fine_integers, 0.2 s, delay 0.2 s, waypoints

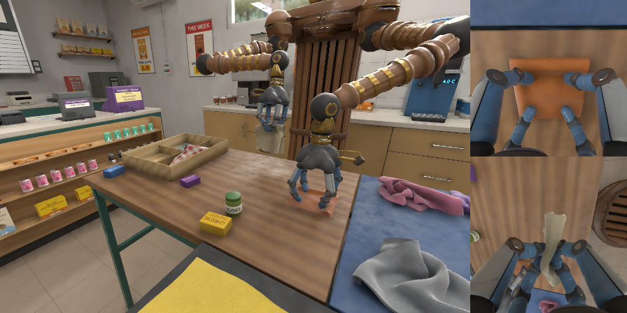R 536 -55 171, 23 0 -97, -69 71 -16, 6, tips 0 -15 176, 12 1 175, 1 11 174, -13 -2 175. L 734 200 20, 0 0 -100, 71 71 0, 81, tips 0 50 179, 50 0 178, 0 -50 179, -50 0 179. Base. Camera 1377 333 391, -77 -53 -36, -56 83 -2
53556,-5533,17105,-11203,27019,-1246,627,0,-1457,17568,1181,146,17467,124,1130,17438,-1345,-223,17476,73364,19963,2042,11981,28992,8,8085,0,5032,17886,4980,22,17845,2,-5013,17885,-5038,-38,17916,0,0,0

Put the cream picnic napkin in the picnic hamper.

55519,-8615,18637,-11136,26900,-1332,0,0,-555,17024,-83,-19,16713,22,-169,16640,-66,17,16723,71636,18563,1952,12001,29076,57,8112,0,4986,17859,4971,22,17851,55,-5018,17867,-5085,5,17967,-33,5,2
